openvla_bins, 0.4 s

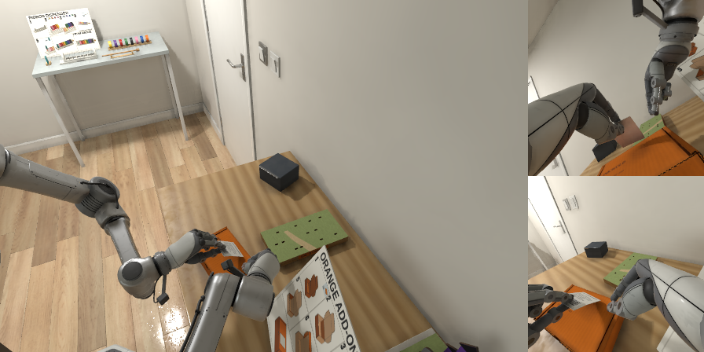R -42 245 929, -44 25 86, 71 -48 51, 0, tips 17 41 135, 18 60 136, 7 47 81, -11 44 71. L -126 207 952, 71 14 69, -47 83 31, 0, tips 18 -45 133, 19 -57 135, 7 -49 68, -11 -47 60. Base. Camera 908, -4 -75 -66

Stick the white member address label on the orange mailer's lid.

128 128 128 128 128 128 0 128 128 128 128 128 128 128 128 128 128 128 128 123 145 139 128 128 128 0 128 128 128 128 128 128 128 128 128 128 128 128 128 128 128
